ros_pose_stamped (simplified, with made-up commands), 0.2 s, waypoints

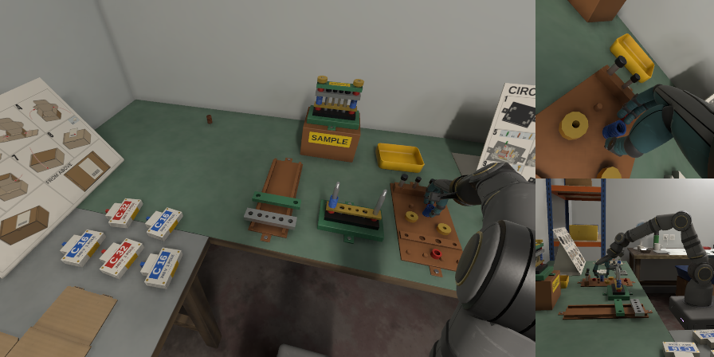R 537 -135 836, 0 0 -100, 100 0 0, 32, tips 13 17 105, 18 61 106, 4 61 105. Base. Camera 20 178 1345, 71 17 -69, 23 -97 0
pose: {position: {x: 0.5367, y: -0.1349, z: 0.8359}, orientation: {x: -0.708, y: -0.706, z: -0.001, w: 0.001}}
gripper: {position: 0.0315}
thumb: {thumb_x: 0.0127, thumb_y: 0.0170, thumb_z: 0.1045}
index: {index_x: 0.0180, index_y: 0.0610, index_z: 0.1056}
middle: {middle_x: 0.0038, middle_y: 0.0612, middle_z: 0.1050}
base: {forward: 0.0000, left: 0.0000, turn_left: 0.000}

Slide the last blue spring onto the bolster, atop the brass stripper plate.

pose: {position: {x: 0.5367, y: -0.1349, z: 0.8360}, orientation: {x: -0.708, y: -0.706, z: -0.001, w: 0.001}}
gripper: {position: 0.0191}
thumb: {thumb_x: 0.0127, thumb_y: 0.0250, thumb_z: 0.1045}
index: {index_x: 0.0190, index_y: 0.0560, index_z: 0.1057}
middle: {middle_x: 0.0028, middle_y: 0.0552, middle_z: 0.1040}
base: {forward: -0.0001, left: 0.0000, turn_left: 0.000}
